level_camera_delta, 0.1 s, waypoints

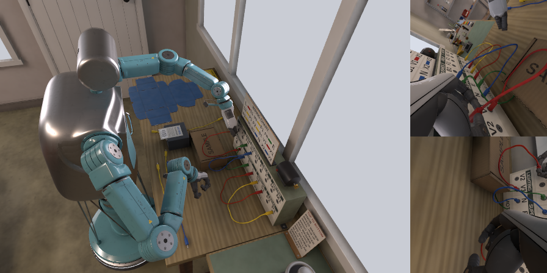R 22 977 580, 25 87 -43, 55 24 80, 13, tips 18 27 107, 17 67 108, 6 44 74. L 158 900 874, 26 96 9, -31 0 95, 0, tips 14 -36 105, 18 -57 108, 7 -45 63. Base. Camera 1800, 2 73 69, 100 -3 0

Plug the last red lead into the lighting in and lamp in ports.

R500500500500500500501t499499501m500500500 L494499498500500500501t502490496i502511494m500500500 B499500500
